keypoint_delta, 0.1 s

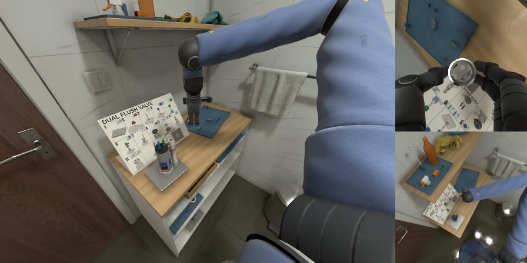R -20 376 641, -1 88 47, 0 47 -88, 44, tips 0 -33 176, 15 33 178, -15 34 178. Base. Head -27 37. Camera 569, 0 60 80, 100 0 0

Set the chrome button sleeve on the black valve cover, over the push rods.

R490490488507515476491496501t500528490i500478493m500477493 B500500500 E501500
